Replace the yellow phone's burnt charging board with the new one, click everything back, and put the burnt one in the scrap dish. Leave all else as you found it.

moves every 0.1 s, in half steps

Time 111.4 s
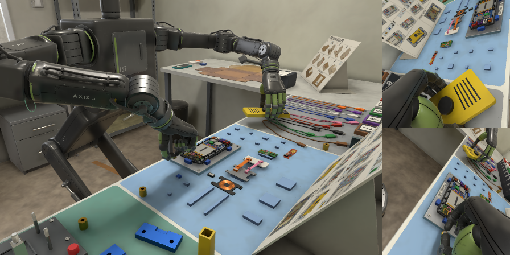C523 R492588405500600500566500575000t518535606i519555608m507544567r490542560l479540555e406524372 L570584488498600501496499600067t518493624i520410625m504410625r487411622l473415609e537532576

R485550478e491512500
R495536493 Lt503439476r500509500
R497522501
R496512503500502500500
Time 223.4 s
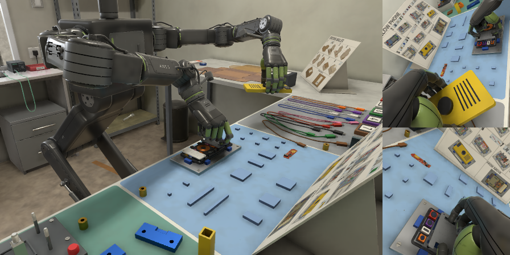C523 R519589433504600506575501434025t517519607i516574608m506545563r490542556l478542551e451524388 L568561487498600500497499600067t515493624i521410625m504410625r488410621l473415609e536526575

hold
R497500501498502499500
hold
R497500501500500500500
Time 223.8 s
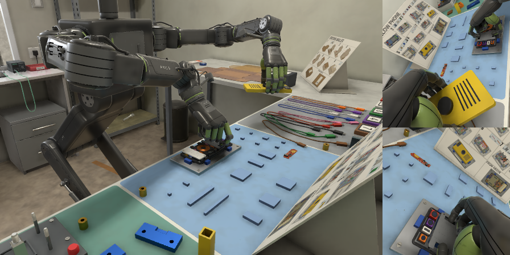C523 R519590433505600505575500434025t516519607i516574608m506545563r490542556l478542551e452524388 L568561487498600500497499600067t515493624i521410625m504410625r488410621l473415609e536526575

Rt501510497i502490497m500499501l501500501
R497508498t501518494i503482493m500499502r500500501l501499502
R497518498t502523492i504479490
R497528498i504478490
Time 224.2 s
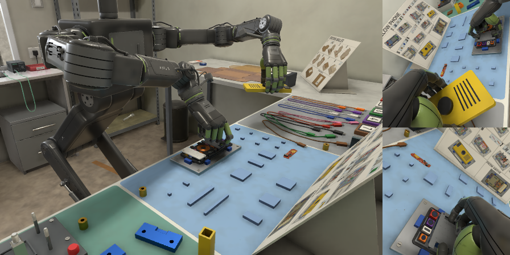C523 R519590433505600505575499434025t517520606i517574607m506544564r490542557l479541552e451524388 L568561488498600500497500600067t515493624i521410625m504410625r488410621l473415609e536526575

R497536498t502523492
R498540499t502524492i504477490m500500499l500500499e508516507
R498542499i503476490
R500538500
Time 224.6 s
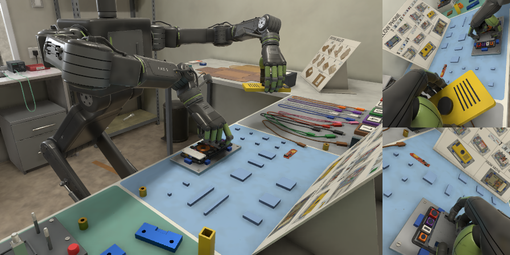C523 R519591433507600505575498434025t517520606i518575607m506544564r490542557l478541551e451525388 L567560488498600500498500600067t515493624i521410625m504410625r488410621l473415609e536525575

R500532500t501525492i502475489r500501499
R503502495500500500500
hold
hold
